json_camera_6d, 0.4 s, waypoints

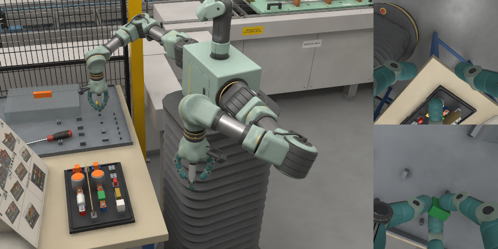R -395 -78 2088, -3 83 55, -27 -54 80, 9, tips 0 -13 145, 12 6 146, -10 6 146. L 18 156 1333, -3 83 56, -9 55 -83, 48, tips 0 32 146, 28 -16 146, -28 -16 147. Base. Camera 2027, 3 -83 -56
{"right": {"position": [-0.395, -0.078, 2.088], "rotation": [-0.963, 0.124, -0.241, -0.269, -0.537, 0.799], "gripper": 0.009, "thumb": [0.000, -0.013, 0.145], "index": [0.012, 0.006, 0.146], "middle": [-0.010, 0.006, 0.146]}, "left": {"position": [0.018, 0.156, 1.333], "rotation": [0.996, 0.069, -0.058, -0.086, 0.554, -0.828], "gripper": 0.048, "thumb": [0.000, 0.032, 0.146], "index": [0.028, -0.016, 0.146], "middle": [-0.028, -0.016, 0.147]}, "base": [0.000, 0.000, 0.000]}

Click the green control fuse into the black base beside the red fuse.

{"right": {"position": [-0.353, -0.009, 1.948], "rotation": [-0.965, 0.124, -0.230, -0.260, -0.543, 0.798], "gripper": 0.000, "thumb": [0.000, 0.000, 0.138], "index": [-0.007, -0.004, 0.134], "middle": [0.010, -0.005, 0.133]}, "left": {"position": [0.017, 0.157, 1.333], "rotation": [0.996, 0.070, -0.057, -0.086, 0.555, -0.827], "gripper": 0.048, "thumb": [0.000, 0.032, 0.146], "index": [0.028, -0.016, 0.146], "middle": [-0.028, -0.016, 0.147]}, "base": [0.000, 0.000, 0.000]}
